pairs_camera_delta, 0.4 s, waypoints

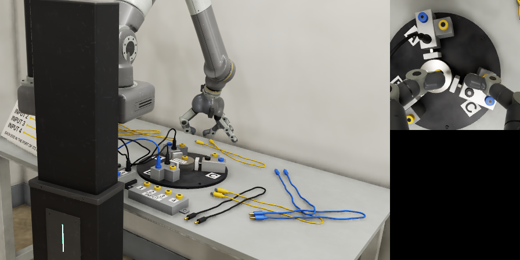R 14 12 1667, -24 77 59, 96 11 25, 26, tips 0 -26 158, 30 125 157, 0 24 160, -30 127 155. Base. Camera 636, 6 -95 -30

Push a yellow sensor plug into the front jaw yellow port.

position x=+4 y=-8 z=+36 rotation rx=-8.4 ry=+23.2 rz=+6.9 grip=-1 thumb thumb_x=+0 thumb_y=+0 thumb_z=-1 index index_x=+0 index_y=+0 index_z=+1 middle middle_x=+0 middle_y=+0 middle_z=+0 ring ring_x=+0 ring_y=-2 ring_z=+2 | base forward=+0 left=+0 turn_left=+0.0
